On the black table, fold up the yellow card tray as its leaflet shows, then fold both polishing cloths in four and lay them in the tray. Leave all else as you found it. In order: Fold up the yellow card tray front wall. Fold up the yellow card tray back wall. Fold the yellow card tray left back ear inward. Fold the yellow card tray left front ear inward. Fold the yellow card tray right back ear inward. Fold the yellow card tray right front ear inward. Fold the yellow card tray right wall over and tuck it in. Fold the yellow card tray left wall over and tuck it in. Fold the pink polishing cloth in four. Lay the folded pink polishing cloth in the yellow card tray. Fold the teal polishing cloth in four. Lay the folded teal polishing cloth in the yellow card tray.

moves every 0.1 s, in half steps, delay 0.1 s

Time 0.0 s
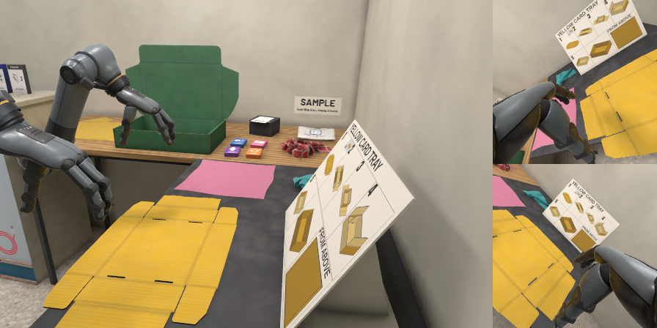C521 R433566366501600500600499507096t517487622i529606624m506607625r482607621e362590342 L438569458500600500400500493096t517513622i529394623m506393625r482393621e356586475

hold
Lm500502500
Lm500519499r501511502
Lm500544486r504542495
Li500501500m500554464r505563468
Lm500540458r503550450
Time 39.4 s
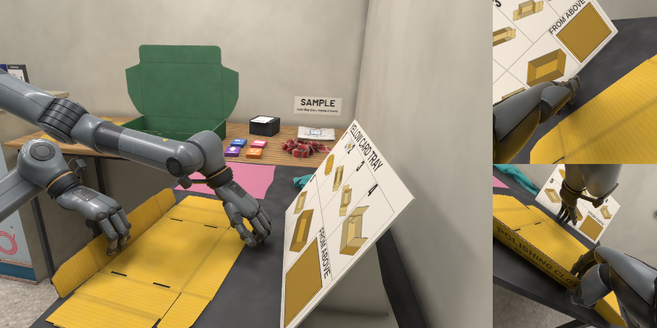C521 R432607401516599495593483469022t516527624i525566625m506566624r486564621e357592338 L498615414491600503406491532000t567405579i527419605m506415611r484421605e394554447

Rt500505500i500495500m500495500r501494500
Rt500505500i500495500m500495500r501494500
Rt500506500i499495500m500495500r501494500
Rt500506500i499495500m500495500r501494499
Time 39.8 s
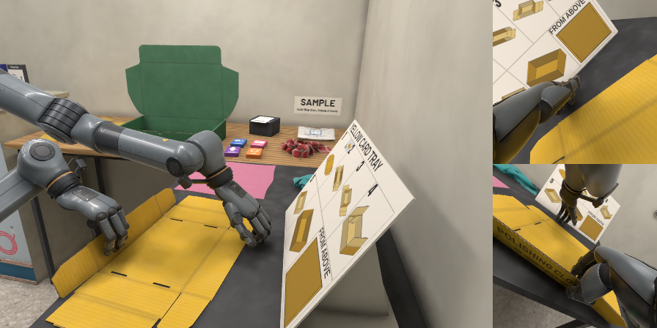C521 R432607401516599495593483469009t517533624i525560625m506559625r487556622e357592338 L498615414491600503406491532000t567405579i527419605m506415611r484421605e394554447

Rt500506500i499494500m500495500r500495499
Rt500506500i499494500m500495500
Rt500501500i499495500m500495500r500499500
Rt502512496i500495498m500498499r500498499
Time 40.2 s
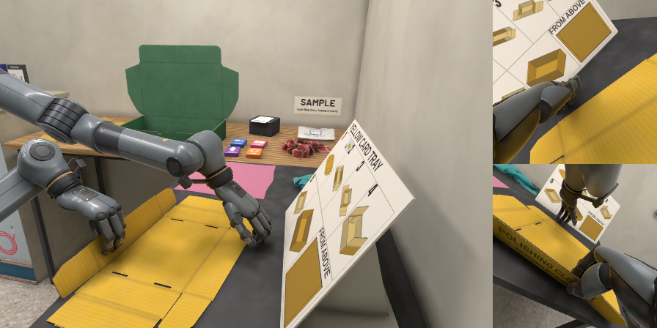C521 R432607401516599495593483469001t516537625i524554625m506554625r487553621e357592338 L498615414491600503406491532000t567405579i527419605m506415611r484421605e394554447

Rt503522491i499490495m500497497r500497499
Rt504529486i499487493m500495496r500496498
Rt504527487m500494496
Ri499484493m500492497
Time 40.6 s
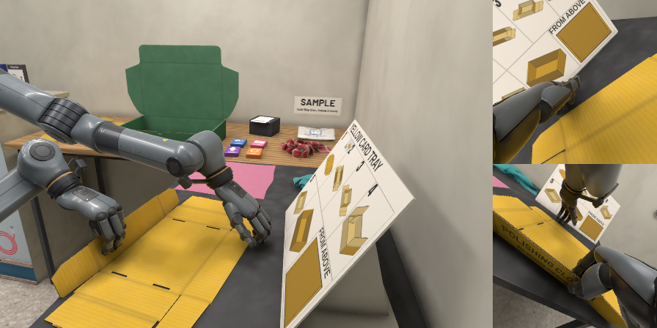C521 R432607401516599494593483469000t517540623i524554625m506554624r487552621e357592338 L498615414491600503406491532000t567405579i527419605m506415611r484421605e394554447

Rt504526489
hold
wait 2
R498498499503500499500
R499496497508500496500
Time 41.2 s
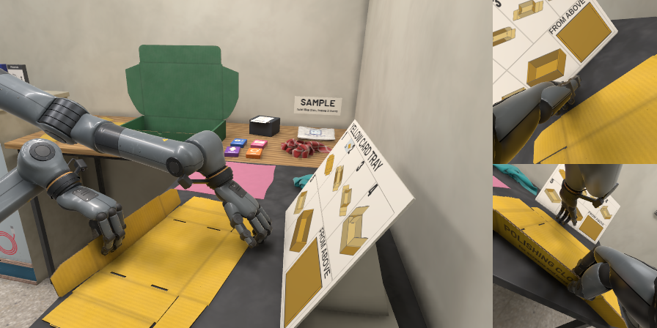C521 R432607401517598495593483469000t517540624i524554625m506553624r487552621e357592338 L498615414491600503406491532000t567405579i527419605m506415611r484421605e394554447

R498494493513500494500
R497492490517500496500
R495490490521500495500
R495490490522500493500
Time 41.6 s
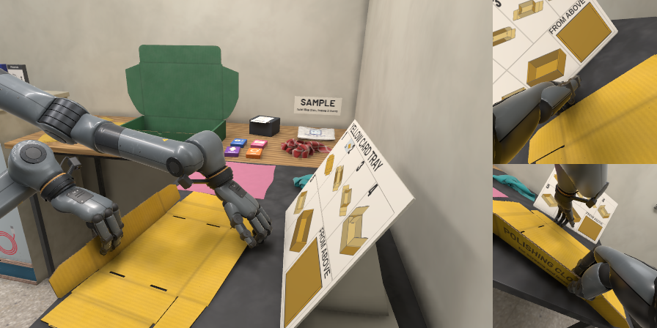C521 R431605400520598506593483467000t516539624i524554625m506553624r487552620e353593333 L498615414491600503406491532000t567405579i527419605m506415611r484421605e394554447

R497492490520500493500
R496494492515500495500 Lr500500501
R498496495510502497500
hold
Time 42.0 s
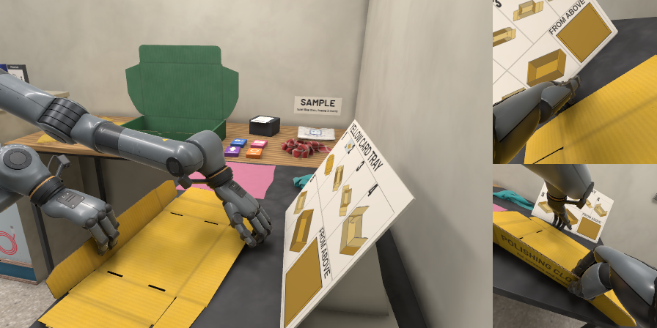C521 R431604399524596516592483466000t516539624i524553624m506553624r487552620e349593330 L498615414491600503406491532000t567405579i527419605m506415611r484421606e394554447

hold
R493500502503500499500
R488498504504500500500
R487492500510500497500
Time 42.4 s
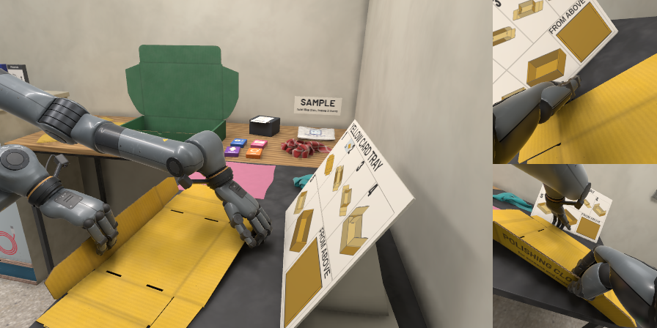C521 R430603399524595518592483465000t516539624i524553624m506553624r487552620e347594329 L498615414491600503406491532000t567405579i527419605m506415611r484421606e394554447

R489486496515500495500
R491484490517500496500
R493484489518500496500
R495486490517500496500
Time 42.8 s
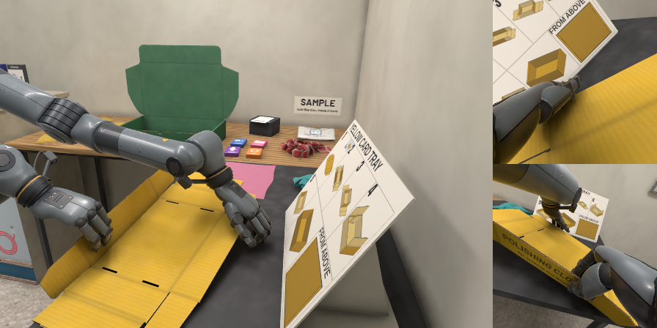C521 R428600398527592528592484463000t516539624i524553624m506553624r487552620e343594326 L498615414491600503406491532000t567405579i527419605m506415611r484421606e394554447

R497488490515500495500
R498492495
hold
hold
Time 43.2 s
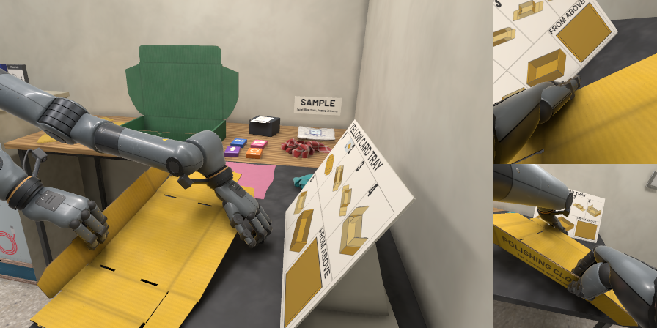C521 R428598397529589534591484462000t516539624i524553624m506553624r487552620e340593323 L498614414491600503406491532000t567405579i527419605m506415611r484421606e394554447

hold
R501502503497502501500 L496500499496500500500
R502506505493502502500 L495500496490502503500
R502508507493500502500 L497500497488502504500
R502508507493500502500e516500504 L498500495488502504500
